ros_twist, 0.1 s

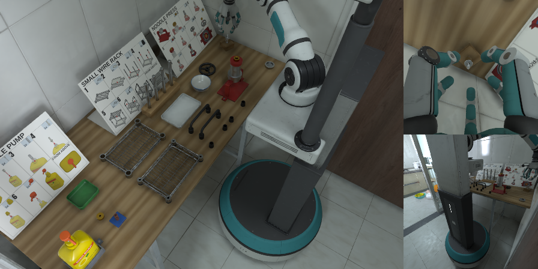R 617 -425 918, -1 1 -100, 91 -42 -1, 66, tips 0 -41 147, 39 -13 147, 24 33 147, -24 33 147, -39 -12 147. Base. Camera -117 936 2093, 32 -48 -82, -83 -56 1

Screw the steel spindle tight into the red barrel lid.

twist: {linear: {x: 0.012, y: -0.012, z: -0.025}, angular: {x: -0.03, y: -0.03, z: 0.32}}
gripper: {position: 0.066}
thumb: {thumb_x: 0.000, thumb_y: 0.000, thumb_z: 0.000}
index: {index_x: 0.000, index_y: 0.000, index_z: 0.000}
middle: {middle_x: 0.000, middle_y: 0.000, middle_z: 0.000}
ring: {ring_x: 0.000, ring_y: 0.000, ring_z: 0.000}
little: {little_x: 0.000, little_y: 0.000, little_z: 0.000}
cmd_vel: {linear: {x: 0.000, y: 0.000}, angular: {z: 0.00}}
